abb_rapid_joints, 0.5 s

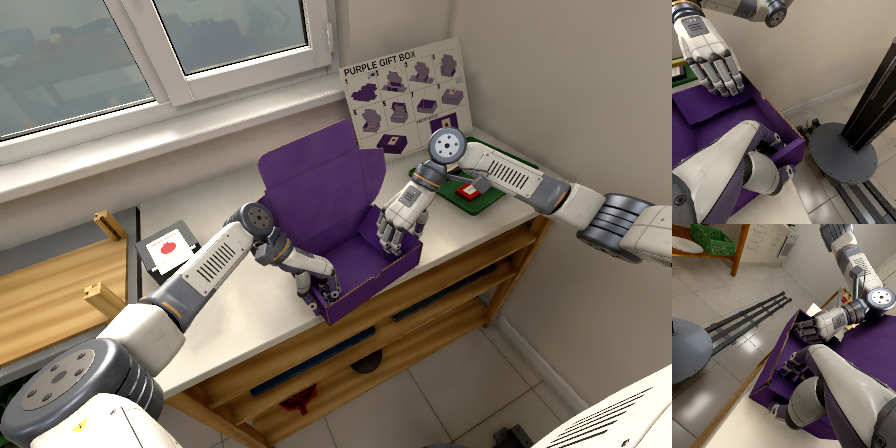R joints 41 29 -39 90 82 -90 -58, 503 -105 906, -5 3 -100, -16 99 3, 39, tips 15 20 124, 21 74 126, 4 74 125, -12 71 122, -27 73 109. L joints 67 32 -85 74 115 -82 -51, 468 119 876, -48 16 -86, 13 99 11, 4, tips 18 -39 123, 21 -58 125, 5 -56 123, -12 -54 120, -27 -56 109. Torso joints 735. Base. Camera 157 179 1440, 65 -24 -72, -43 -90 -9
T_ROB_R: MoveAbsJ [41.4,28.7,-38.9,89.8,82.1,-89.6,-58.0], vmax, fine, tool0;
T_ROB_R: g_MoveTo 38.8;
T_ROB_R: Set_thumb [15.0,20.3,124.3];
T_ROB_R: Set_index [20.6,73.8,125.8];
T_ROB_R: Set_middle [3.8,74.5,125.4];
T_ROB_R: Set_ring [-12.4,70.5,121.7];
T_ROB_R: Set_little [-27.2,72.9,109.4];
T_ROB_L: MoveAbsJ [67.2,31.8,-85.2,73.6,114.8,-81.9,-50.8], vmax, fine, tool0;
T_ROB_L: g_MoveTo 3.6;
T_ROB_L: Set_thumb [17.5,-38.7,123.0];
T_ROB_L: Set_index [21.2,-58.4,125.1];
T_ROB_L: Set_middle [4.6,-56.1,123.3];
T_ROB_L: Set_ring [-11.9,-53.7,119.6];
T_ROB_L: Set_little [-26.7,-56.2,108.8];
Set_torso [735.0];
Set_base [0.0,0.0,0.0];

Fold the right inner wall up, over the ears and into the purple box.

T_ROB_R: MoveAbsJ [44.6,24.8,-42.1,79.0,83.3,-94.8,-59.3], vmax, fine, tool0;
T_ROB_R: g_MoveTo 13.5;
T_ROB_R: Set_thumb [17.0,44.4,118.5];
T_ROB_R: Set_index [20.7,58.9,122.9];
T_ROB_R: Set_middle [3.7,68.2,123.4];
T_ROB_R: Set_ring [-12.4,66.8,120.7];
T_ROB_R: Set_little [-27.1,69.0,109.4];
T_ROB_L: MoveAbsJ [66.9,31.3,-85.5,72.6,114.8,-82.3,-51.3], vmax, fine, tool0;
T_ROB_L: g_MoveTo 0.0;
T_ROB_L: Set_thumb [13.6,-72.6,103.0];
T_ROB_L: Set_index [19.7,-37.3,116.0];
T_ROB_L: Set_middle [4.8,-51.8,121.3];
T_ROB_L: Set_ring [-12.2,-55.3,120.8];
T_ROB_L: Set_little [-26.8,-56.2,108.8];
Set_base [0.0,-0.1,0.0];
